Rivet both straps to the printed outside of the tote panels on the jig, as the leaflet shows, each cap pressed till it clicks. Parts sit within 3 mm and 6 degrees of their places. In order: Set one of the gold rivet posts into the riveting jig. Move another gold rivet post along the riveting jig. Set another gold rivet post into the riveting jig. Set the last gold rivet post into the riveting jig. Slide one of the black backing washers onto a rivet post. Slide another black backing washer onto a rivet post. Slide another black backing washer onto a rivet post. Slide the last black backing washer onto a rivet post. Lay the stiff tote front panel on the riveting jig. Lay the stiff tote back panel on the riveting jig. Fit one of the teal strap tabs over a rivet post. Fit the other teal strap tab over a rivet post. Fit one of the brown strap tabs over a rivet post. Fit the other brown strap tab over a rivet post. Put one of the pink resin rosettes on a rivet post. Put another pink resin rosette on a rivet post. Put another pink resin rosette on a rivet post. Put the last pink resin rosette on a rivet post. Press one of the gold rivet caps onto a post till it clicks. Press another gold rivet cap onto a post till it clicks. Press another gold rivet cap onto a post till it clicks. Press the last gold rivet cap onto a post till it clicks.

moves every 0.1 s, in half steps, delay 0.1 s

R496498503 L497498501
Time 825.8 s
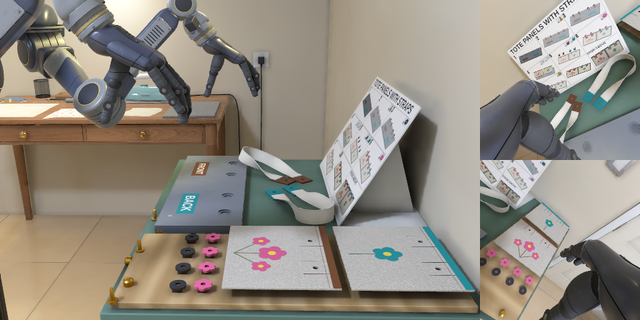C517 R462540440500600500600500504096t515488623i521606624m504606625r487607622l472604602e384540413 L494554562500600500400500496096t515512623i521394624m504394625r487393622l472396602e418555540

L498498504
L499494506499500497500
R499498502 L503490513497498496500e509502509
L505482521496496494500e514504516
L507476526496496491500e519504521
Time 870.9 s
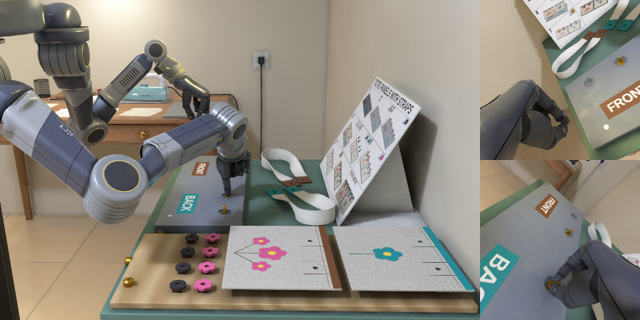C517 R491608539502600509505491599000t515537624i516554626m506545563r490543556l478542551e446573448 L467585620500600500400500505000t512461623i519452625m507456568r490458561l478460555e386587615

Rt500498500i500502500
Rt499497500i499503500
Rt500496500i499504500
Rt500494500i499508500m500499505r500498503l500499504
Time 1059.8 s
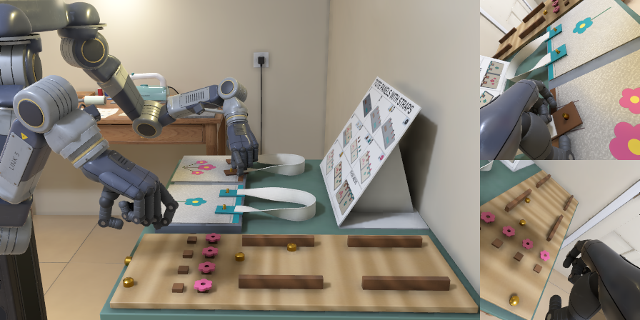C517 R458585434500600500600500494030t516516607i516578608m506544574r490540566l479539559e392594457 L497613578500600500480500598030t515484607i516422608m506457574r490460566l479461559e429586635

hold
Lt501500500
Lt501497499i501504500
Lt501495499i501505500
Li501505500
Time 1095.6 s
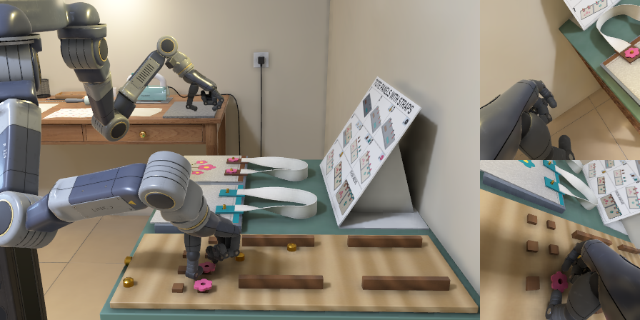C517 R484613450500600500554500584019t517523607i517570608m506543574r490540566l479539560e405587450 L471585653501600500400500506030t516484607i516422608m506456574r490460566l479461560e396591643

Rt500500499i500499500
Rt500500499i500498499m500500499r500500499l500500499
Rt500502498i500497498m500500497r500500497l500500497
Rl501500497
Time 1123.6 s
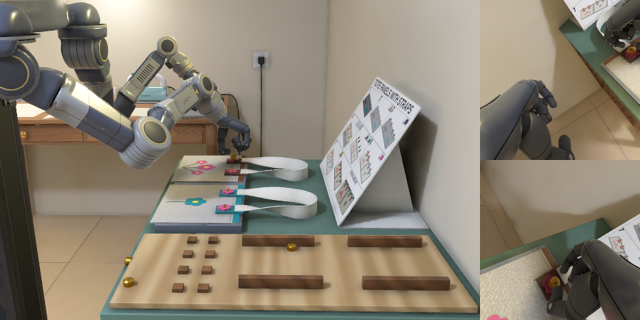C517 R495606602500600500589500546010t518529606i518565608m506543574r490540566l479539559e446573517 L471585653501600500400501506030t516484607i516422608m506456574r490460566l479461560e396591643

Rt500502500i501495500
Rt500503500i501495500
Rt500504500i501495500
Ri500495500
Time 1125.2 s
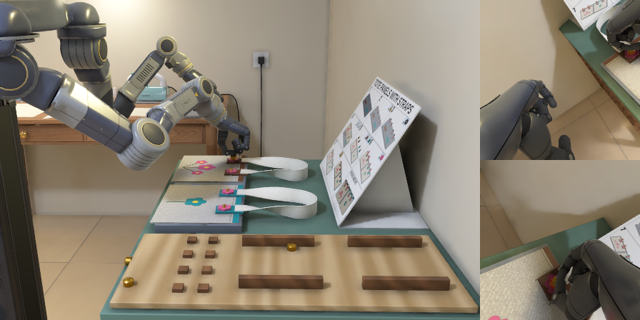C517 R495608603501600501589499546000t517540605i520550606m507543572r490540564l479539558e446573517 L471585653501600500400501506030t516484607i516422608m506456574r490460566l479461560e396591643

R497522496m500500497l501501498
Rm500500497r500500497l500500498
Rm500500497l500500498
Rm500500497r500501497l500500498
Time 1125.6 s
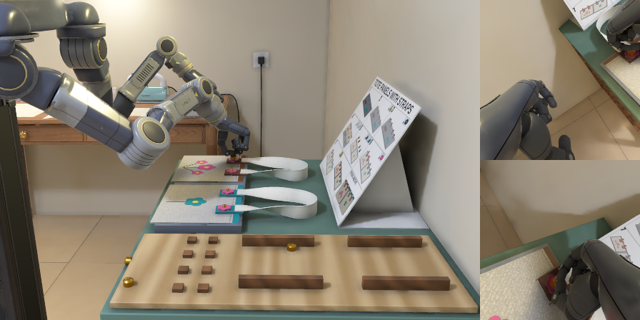C517 R495608603501600501589498546000t517540605i520550606m507543568r490540561l479540555e446573516 L471585653501600500400501506030t516484607i516422608m506456574r490460566l479461560e396591643

Rm500500497l500501498
Rr500501498l500501498
R497518496i503486491m500501498
R497498496t502509495i501493495m500500501r500500501l500500501
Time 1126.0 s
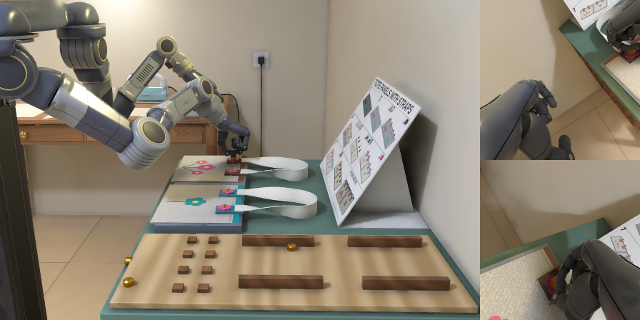C517 R495608603501600501589498546000t517540605i520550606m507543564r490541557l479541552e446573516 L471585653501600500400501506030t516484607i516422608m506456574r490460566l479461560e396591643

R498474490497502501500t501497500i499506500m500500506r500500504l500499503
R504454464500504500500t500488502i498516502r500499508l501497505
R510450431502508501500t500489501i497516502m500500506l501499506
R515468407504510502500t499490502m499500506l500500504
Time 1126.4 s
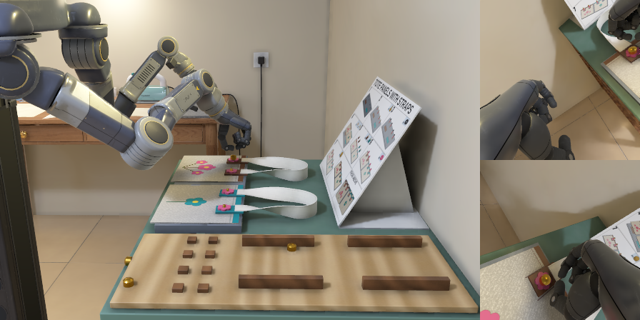C517 R496602597500600500590500544004t518534606i519561607m507543569r491540563l479539556e447572514 L471586653500600500400500506030t516484607i516422608m506456574r490460566l479461560e396591643

R517484399504510500500i499504500
R518496397504512502500t500497500l500500501e488526429
R520500398504512502500
R518500397502510501500r500500501
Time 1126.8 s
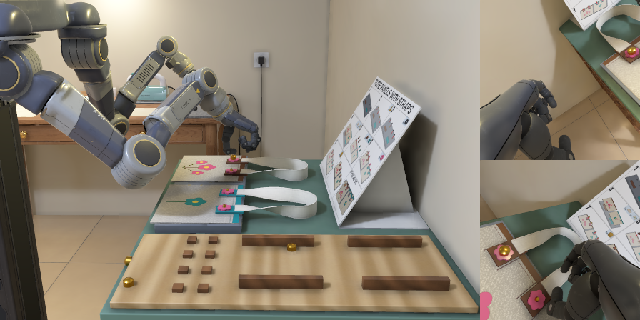C517 R500599575500600504593499536014t517527606i517568608m506543575r490540565l479539559e446578499 L471585653501600500400501506030t516484607i516422608m506456574r490460566l479461560e396591643

R518498397502510501500
R518498397504512502500
R519500395504512502500e472516448
R520500396504512502500e473514451
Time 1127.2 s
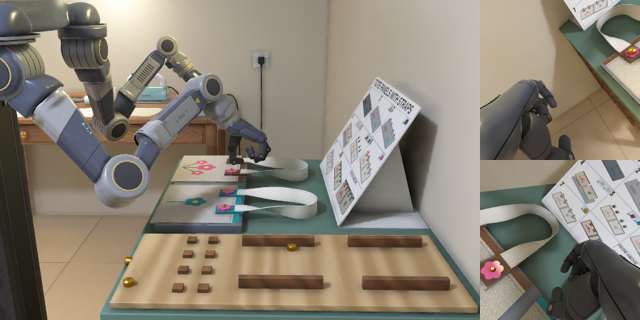C517 R505599552499600507596499528014t517527606i517568608m506543575r490540566l479539560e440584486 L471585653501600500400501506030t516484607i516422608m506456574r490460566l479461560e396591643

R520500398504510500500e472512457
R518498397503510499500
R518498397502512501500
R518500397504512502500
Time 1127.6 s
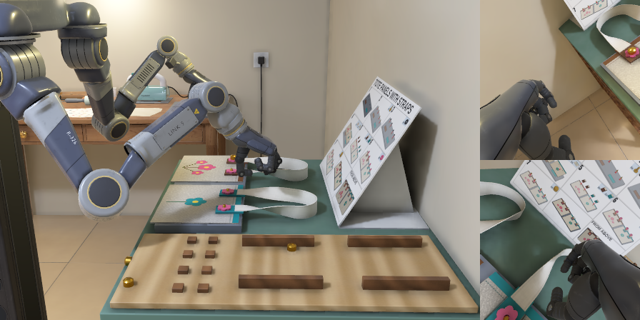C517 R509599532500600509598498521014t517527606i517568608m506543575r490540566l479539560e433587476 L471585653500600500400500506030t516484607i516422608m506456574r490460566l479461560e396591643

R518500397504512502500
R520500396502512501500
R520498396503510499500e487496469
R518498397504510500500e489492468
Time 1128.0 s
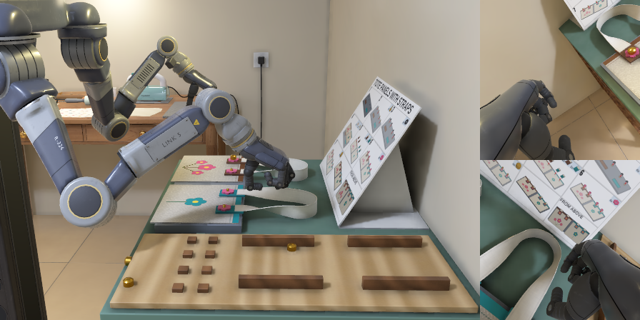C517 R515599507500599512599499510014t517527606i517568608m506543575r490540566l479539560e428588470 L471585653501600500400501506030t516484607i516422608m506456574r490460566l479461560e396591643

R518500397504512502500e492490471
R518500397504512502500e496490473
R518504397504512500500e496490476
R518514402503512499500e495490479
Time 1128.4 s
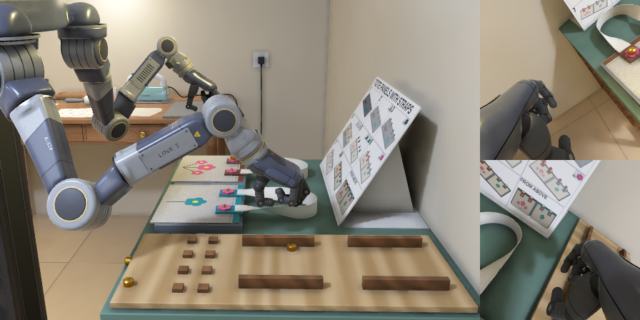C517 R519599484500599515600500502014t517527606i517568608m506543575r490540566l479539560e426586463 L471585653501600500400501506030t516484607i516422608m506456574r490460566l479461560e396591643

R517524412503510499500
R509536446502506501500
R504540479500504500500
R501526498
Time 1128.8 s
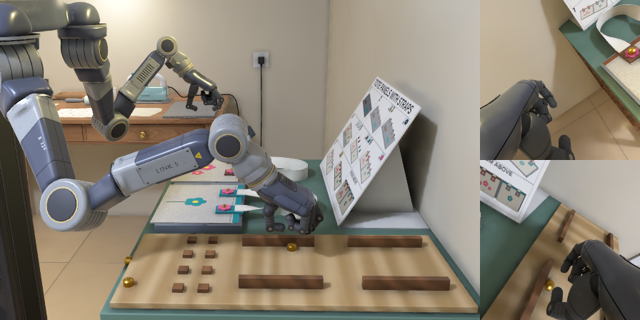C517 R523606468500598517600500496014t517527606i517568608m506543575r490540566l479539560e425585460 L471585653501600500400501506030t516484607i516422608m506456574r490460566l479461560e396591643

hold
R497498501
hold
R498500499
R498512504
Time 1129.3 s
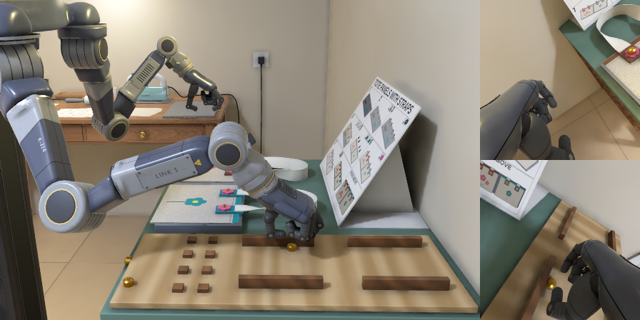C517 R523608468501599517600500495014t517527606i517568608m506543575r490540566l479539560e424586461 L471585653501600500400501506030t516484607i516422608m506456574r490460566l479461560e396591643

R499526506
R499528506
R497524505
R496514503
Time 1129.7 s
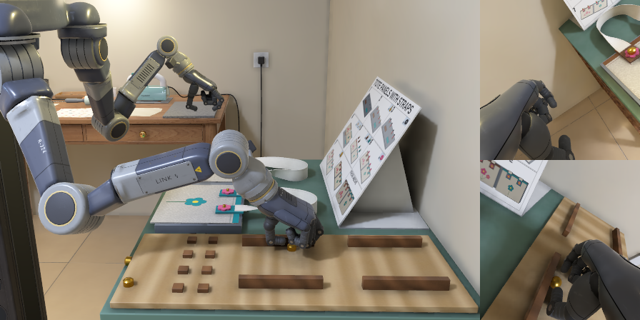C517 R523612469501599517600500495014t517527606i517568608m506543575r490540566l479539560e423587462 L471585653500600500400500506030t516484607i516422608m506456574r490460566l479461560e396591643

hold
hold
Rt500504500i500496500
Ri500495500
Rt500504500i501495500
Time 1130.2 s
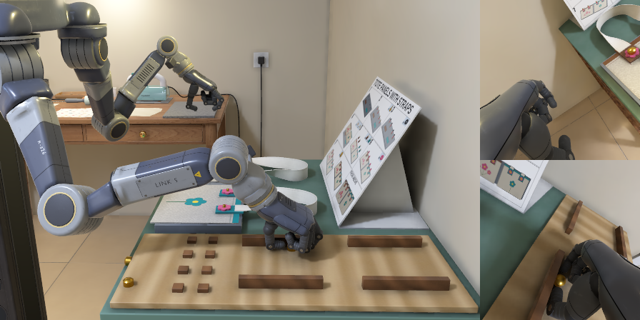C517 R523614470501599517600500495013t517527606i517567608m506543575r490540566l479539560e422588463 L471585653501600500400500506030t516484607i516422608m506456574r490460566l479461560e396591643

Ri501495500
Rt500502500i501495500
Rt500502500i500497500
Rt500499500i500498499m500500499r500500499
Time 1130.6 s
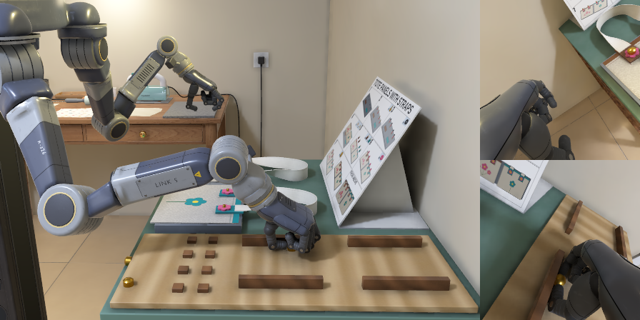C517 R523614470501599517600500495006t517531606i518561608m506543575r490540566l479539560e422588463 L471585653501600500400500506030t516484607i516422608m506456574r490460566l479461560e396591643

Rt500502498i500497497m500500497r500500498l500500498
Rt501504497i501495496r500500497l501500497
Ri501496498m501500497r500500497
Rt500505499i501494498m501500497r500500497l501501497
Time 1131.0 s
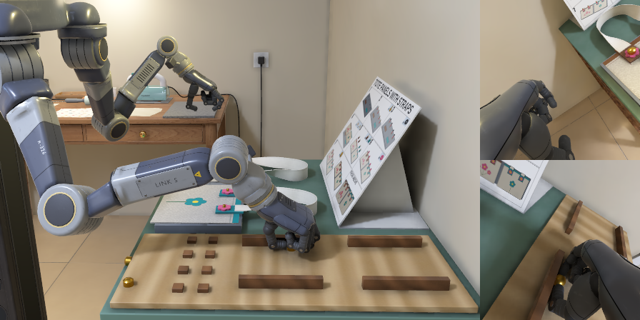C517 R523614470501599517600500495005t518532605i518561607m506543572r491540564l479539558e422588463 L471585653500600500400500506030t516484607i516422608m506456574r490460566l479461560e396591643

Ri501493498m500500497r500500497
Rm500500497r500500497l500500498
R498496499t500505498i501493497m500500497r500500497l500500498
R498474499
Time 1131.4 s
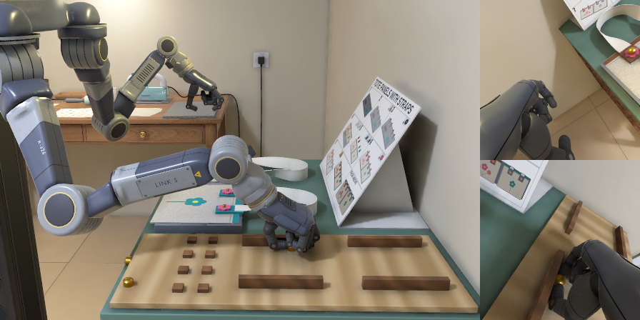C517 R523614470501599517600500495005t518532606i518560608m506543568r491540561l479540555e422588463 L471585653501600500400501506030t516484607i516422608m506456574r490460566l479461560e396591643

R496452504m500500497r499501497l500501498
R486448538
R478456576
R472472596m500501498r500501499l500501499e500510518
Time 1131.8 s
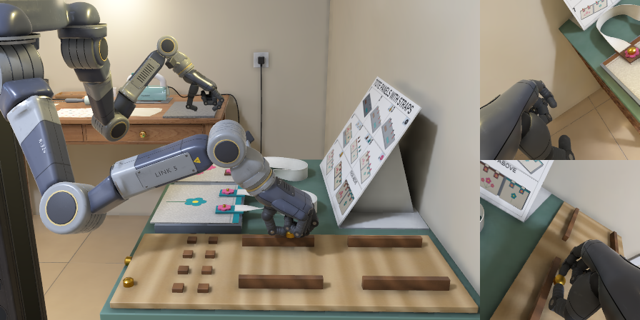C517 R522606473501598517600500495005t517532606i518560608m507543565r490540557l479540552e423587462 L471585653500600500400500506030t516484607i516422608m506456574r490460566l479461560e396591643

R472488600e499512520
R473496603
R473498603m500501499r500502499
R472500600
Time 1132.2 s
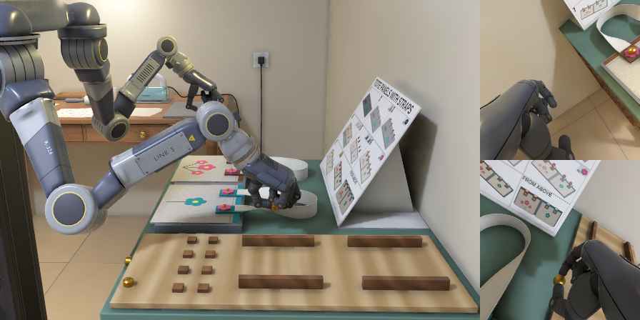C517 R516602495501599517600499495005t517532606i518560608m507544563r490541557l478541551e423590468 L471585653500600500400500506030t516484607i516422608m506456574r490460566l479461560e396591643

R472500600
R471500602
R471498602
R473498603e524494528
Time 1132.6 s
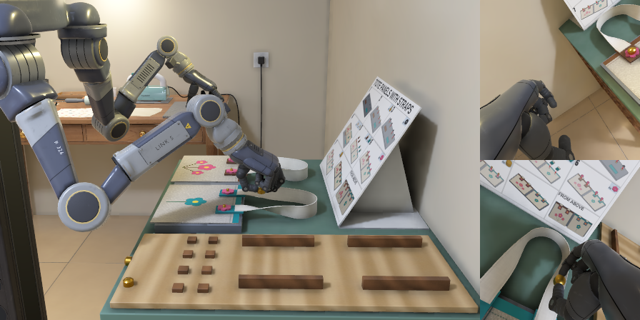C517 R510603518501599517600500495006t517532606i518560608m507545562r490543556l478541551e425592475 L471585653500600500400500506030t516484607i516422608m506456574r490460566l479461560e396591643

R474500601e528490529
R473500598e529490537
R472498600e530488542
R472498600e530484546
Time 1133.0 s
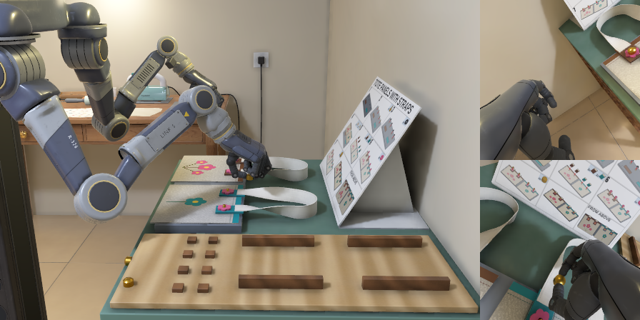C517 R504603541501599517600500495006t517532606i518560608m507545562r490543556l478541551e430591483 L471585653500600500400500506030t516484607i516422608m506456574r490460566l479461560e396591643

R472500600e530482551
R472502600
R475504595
R481512569
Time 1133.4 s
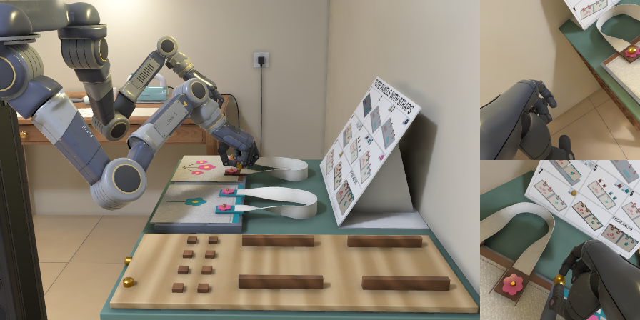C517 R498603565501599517600500495006t517532606i518560608m507545562r490543556l478541551e437587494 L471586653500600500400500506030t516484607i516422608m506456574r490460566l479461560e396591643

R486518542
R493512519
hold
hold
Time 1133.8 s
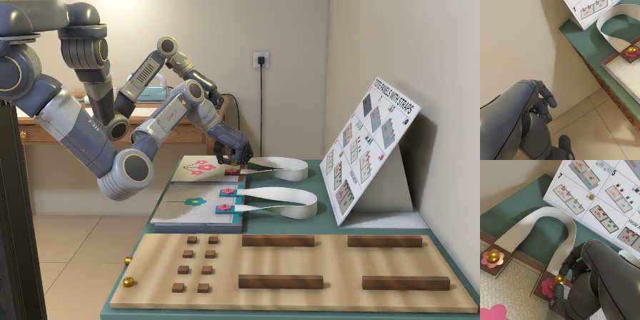C517 R495606576501599517600500495006t517532606i518560608m507545562r490543556l478541551e438585501 L471585653500600500400500506030t516484607i516422608m506456574r490460566l479461560e396591643

hold
R489502504
R485508508
R488510505
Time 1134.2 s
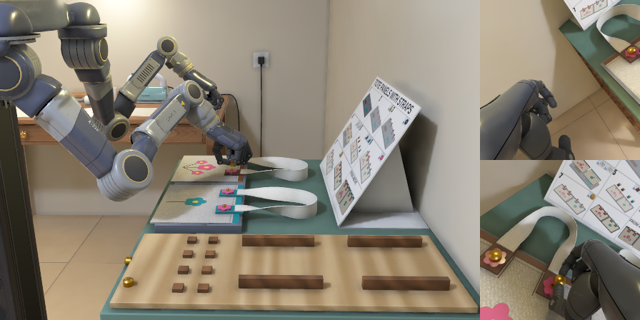C517 R494607577501598517600500495006t517532606i518560608m507545562r490543556l478541551e438586501 L471585653500600500400500506030t516484607i516422608m506456574r490460566l479461560e396591643

R496508500
R496508498
R497508496
R499506497
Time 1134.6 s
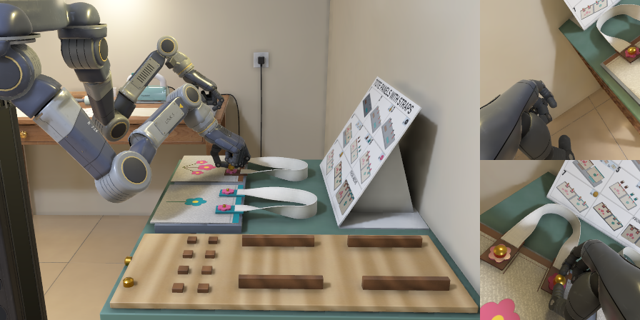C517 R493609577501599517600500495006t517532606i518560608m507545562r490543556l478541551e437587501 L471585653500600500400500506030t516484607i516422608m506456574r490460566l479461560e396591643

R498504499t500503498i501494497
R498500499t500501499i500498499
Rt500499500i500501500
Rt500497501i500502500
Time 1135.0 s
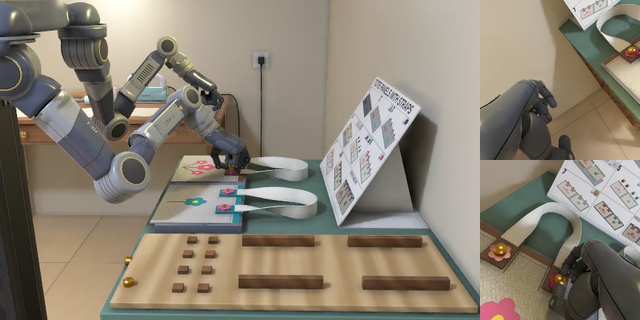C517 R493610577501599517600500495006t518532606i518561608m507545562r490543556l478541551e436587501 L471585653501600500400501506030t516484607i516422608m506456574r490460566l479461560e396591643

Rt500496500i500503500
Rt500495501i500504500
Rt499494501i499507500m500499505r500498504l500499501
Rt499497500i499505499m500498507r500499504l500498505
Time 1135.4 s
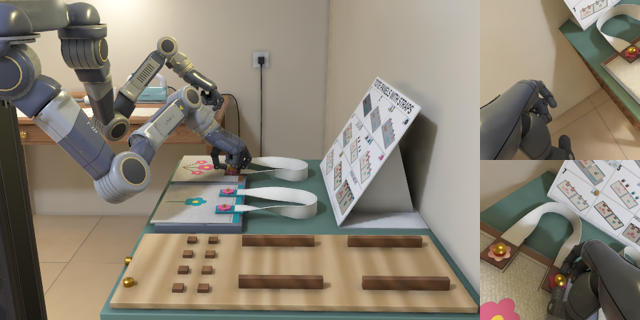C517 R493610577501599517600500495013t517527607i518565608m507545562r490543556l478541551e437587501 L471585653500600500400500506030t516484607i516422608m506456574r490460566l479461560e396591643

Rt500499499m500499508r500498507l500499504
Rm500500506
Rm500500505r500500503l500500502
Rr500500502
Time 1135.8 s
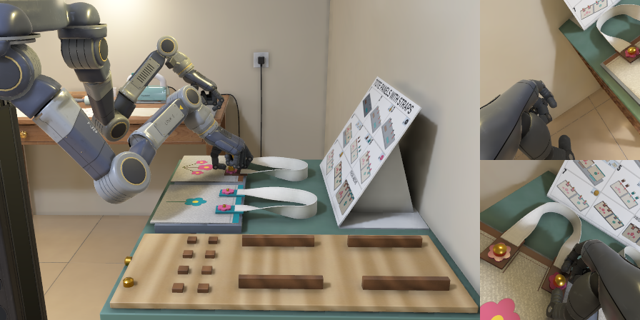C517 R493610577501599517600500495017t517525606i517569608m507544572r490540563l478540556e437587501 L471585653500600500400501506030t516484607i516422608m506456574r490460566l479461560e396591643

Rr500500502
Rl501500502
Rr500500501
R498496499
R498486499497500501500l500500501
R498478499496500500500l500499501
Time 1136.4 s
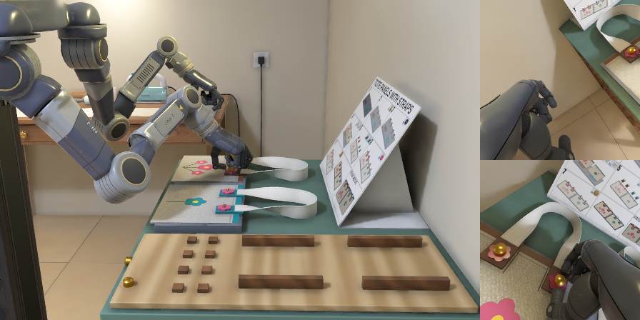C517 R493610577501599517600500495016t517525606i517569608m507543574r490540566l479540558e437587501 L471585653500600500400500506030t516484607i516422608m506456574r490460566l479461560e396591643

R498484499491500500500
R498492499487500500500
R498496499484500501500
R499498497486500502500
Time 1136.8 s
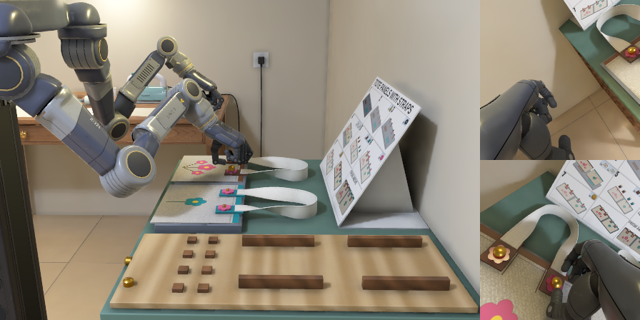C517 R493606577501599510600500495016t517525606i517569608m507543574r490540566l479539559e439584504 L471585653500600500400501506030t516484607i516422608m506456574r490460566l479461560e396591643

R500496500488500501500
R500496500489500499500e513484509
hold
hold
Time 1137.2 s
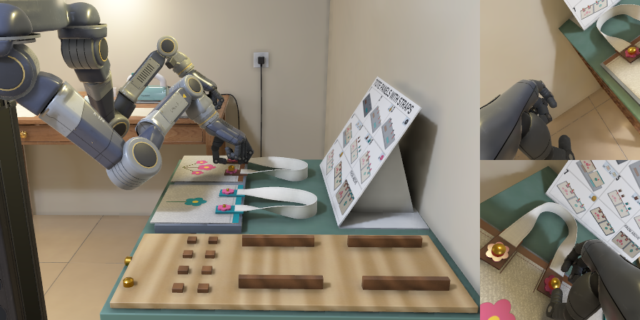C517 R493606577500600500600500495016t517525606i517569608m507543574r490540566l479539559e442581507 L471585653500600500400500506030t516484607i516422608m506456574r490460566l479461560e396591643

hold
Rt500505500i500495500
hold
Ri500495500
Ri500495500
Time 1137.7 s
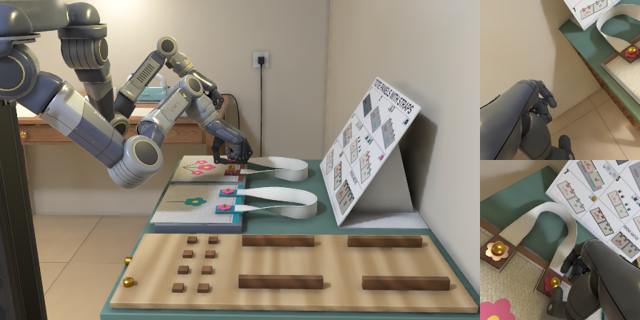C517 R493606577501600500600499495011t517528606i517566608m507543574r490540566l479539559e443580507 L471585653501600500400501506030t516484607i516422608m506456574r490460566l479461560e396591643

Rt500501500i500495500
Rt500502500i500495500
Rt500503500i500495500
Rt500504500i500495500
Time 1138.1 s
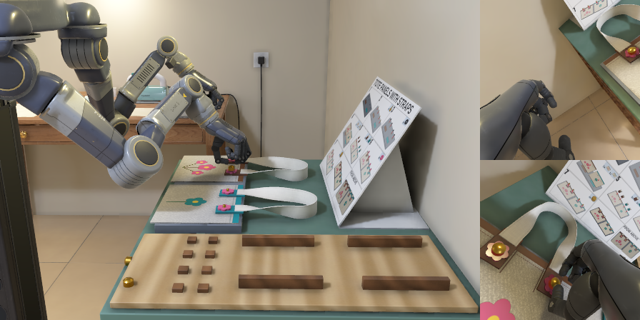C517 R493606577501600500600499495007t517530606i518561608m507543574r490540566l479539559e443580507 L471585653500600500400500506030t516484607i516422608m506456574r490460566l479461560e396591643

Ri501495500
Rt501503500i501495500
Rt500503500i500495500
Rt500503500i500497500
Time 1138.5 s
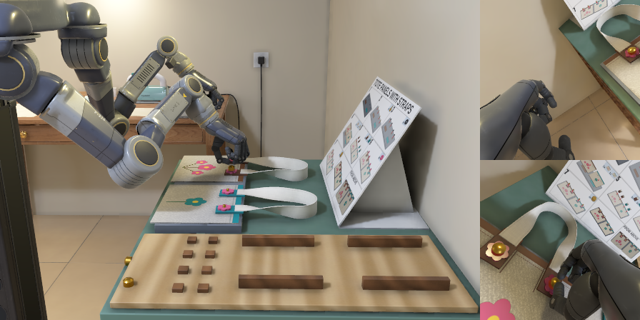C517 R493606577501600500600499495000t517535606i519554608m507543574r490540566l479539559e443580507 L471585653500600500400500506030t516484607i516422608m506456574r490460566l479461560e396591643

Rt500503500
Rt500504500
R497502496t500504500
R497508496t500505499
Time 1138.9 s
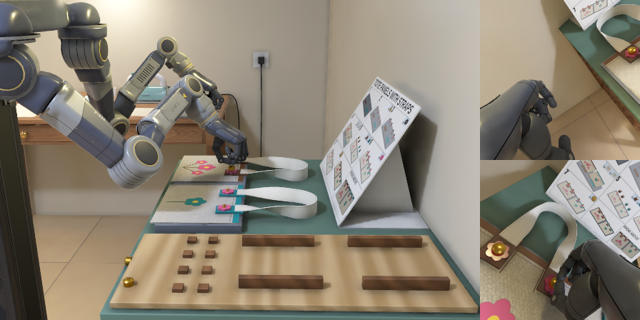C517 R493606577501600500600499495000t517538607i519551608m507543574r490540566l479539559e443580507 L471585653500600500400500506030t516484607i516422608m506456574r490460566l479461560e396591643

R498512499t501502498i501497498m500500499r500500499l500500499
R498514499m500500497r500500497l500501498
R496518498t501507495i502491495l501500497
R496522498t502514492i503486491m500500497r500500497l501501497
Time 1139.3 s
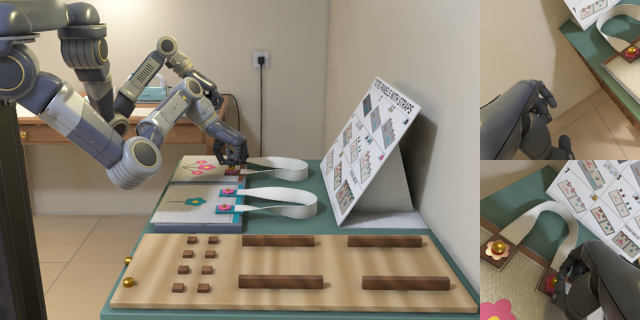C517 R494607577501600500600499495000t518540605i520551607m507543573r490540564l478539558e442581507 L471585653501600500400501506030t516484607i516422608m506456574r490460566l479461560e396591643

R496524498t503517490i504485490m500500497r500500497
R496524498m500500497l500500498
Rt503517491i503485491m500500497r500500497l500500498
Rm500500497l500500498
